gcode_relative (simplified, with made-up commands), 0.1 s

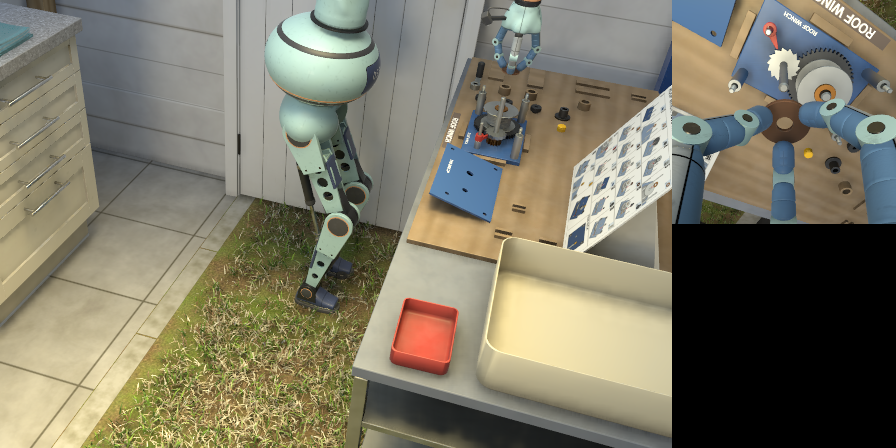R 466 -287 1072, 0 0 -100, 1 100 0, 26, tips 0 -19 145, 20 10 146, -19 11 146. Base. Camera 460 -1946 1755, -18 79 -59, 96 27 8

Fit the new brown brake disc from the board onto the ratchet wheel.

G91 G1 X0.0 Y-0.1 Z-10.9 A0.0 B0.0 C0.0 S10.8
